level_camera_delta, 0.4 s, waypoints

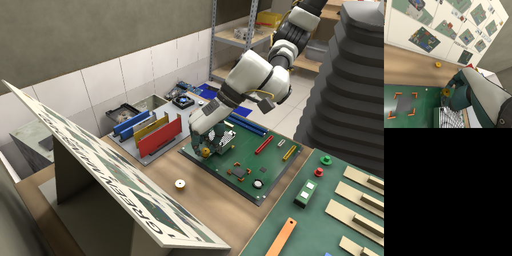R 40 412 423, 1 100 -1, -94 1 -34, 7, tips 15 32 124, 16 63 125, 6 44 64, -10 41 57, -21 40 52. Base. Camera 441, 1 62 78, 100 -1 0

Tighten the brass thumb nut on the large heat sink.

R500499500501603500493t501512496i502486496m500501498r500501499l500501499 B500500500
